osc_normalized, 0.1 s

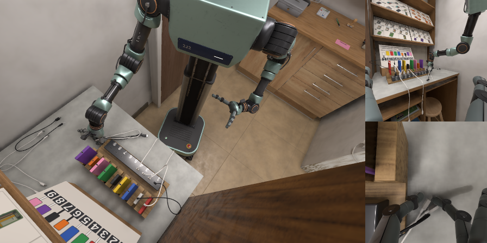R 526 -412 879, 32 -17 -93, -25 -96 9, 58, tips 0 -13 146, 12 104 128, -12 21 147. L 165 170 1046, 56 -80 20, -81 -58 -5, 126, tips 0 96 132, 12 -103 128, -12 -103 128. Base. Camera 701 38 1848, -44 -3 -90, -32 94 12

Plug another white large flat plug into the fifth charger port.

[-0.017, 0.009, 0.000, 0.000, 0.000, 0.000, 0.09, 0.000, 0.000, 0.000, 0.000, 0.000, 0.000, 0.000, 0.000, 0.000, 0.000, 0.000, 0.000, 0.000, 0.000, 0.000, -1.00, 0.000, 0.000, 0.000, 0.000, 0.000, 0.000, 0.000, 0.000, 0.000, 0.000, 0.000, 0.000]
